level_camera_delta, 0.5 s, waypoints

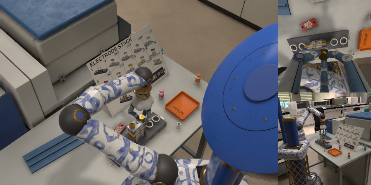R 17 1105 792, 0 100 0, 99 0 12, 20, tips 0 -20 146, 12 9 146, -17 9 146. Base. Camera 2111, 0 77 64, 100 0 0

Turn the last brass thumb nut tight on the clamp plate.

R498500494499482500485t500513494i487490492m516492492 B500500500
